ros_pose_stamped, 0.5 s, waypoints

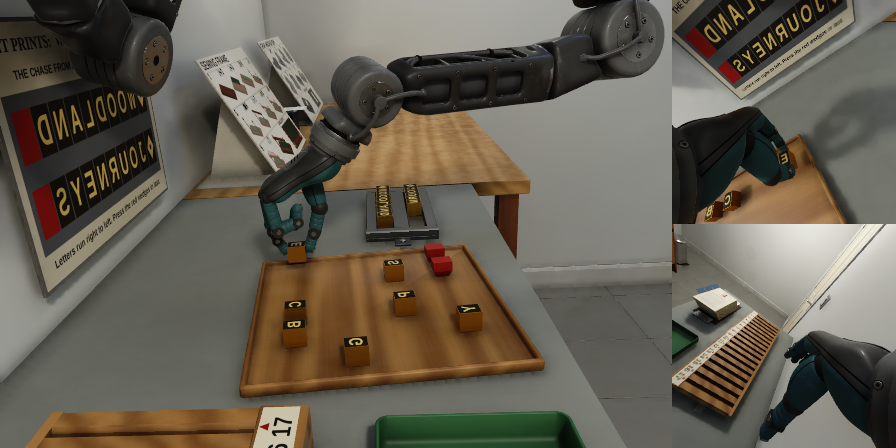R 531 -331 1217, 0 0 -100, 100 0 0, 96, tips 15 -12 123, 21 106 124, 4 106 125, -13 107 122. L 200 -157 926, -1 0 -100, -11 99 0, 8, tips 15 -30 124, 17 -63 126, 7 -43 69, -10 -40 60. Camera 894 -45 1213, -93 -8 -35, -5 100 -8
right_pose: {position: {x: 0.5315, y: -0.3307, z: 1.2173}, orientation: {x: 0.707, y: 0.707, z: 0.000, w: 0.000}}
right_gripper: {position: 0.0960}
right_thumb: {thumb_x: 0.0149, thumb_y: -0.0120, thumb_z: 0.1231}
right_index: {index_x: 0.0211, index_y: 0.1056, index_z: 0.1242}
right_middle: {middle_x: 0.0039, middle_y: 0.1063, middle_z: 0.1253}
right_ring: {ring_x: -0.0126, ring_y: 0.1067, ring_z: 0.1216}
left_pose: {position: {x: 0.2002, y: -0.1570, z: 0.9263}, orientation: {x: 0.054, y: -0.999, z: -0.002, w: 0.005}}
left_gripper: {position: 0.0078}
left_thumb: {thumb_x: 0.0151, thumb_y: -0.0304, thumb_z: 0.1241}
left_index: {index_x: 0.0172, index_y: -0.0633, index_z: 0.1255}
left_middle: {middle_x: 0.0065, middle_y: -0.0432, middle_z: 0.0685}
left_ring: {ring_x: -0.0097, ring_y: -0.0402, ring_z: 0.0603}

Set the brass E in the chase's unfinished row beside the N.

right_pose: {position: {x: 0.5312, y: -0.3306, z: 1.2168}, orientation: {x: 0.707, y: 0.707, z: 0.000, w: 0.000}}
left_pose: {position: {x: 0.1329, y: -0.0936, z: 0.9436}, orientation: {x: 0.056, y: -0.998, z: -0.003, w: 0.005}}
left_gripper: {position: 0.0000}
left_thumb: {thumb_x: 0.0182, thumb_y: -0.0535, thumb_z: 0.1163}
left_index: {index_x: 0.0194, index_y: -0.0401, index_z: 0.1164}
left_middle: {middle_x: 0.0064, middle_y: -0.0432, middle_z: 0.0642}
left_ring: {ring_x: -0.0097, ring_y: -0.0412, ring_z: 0.0573}
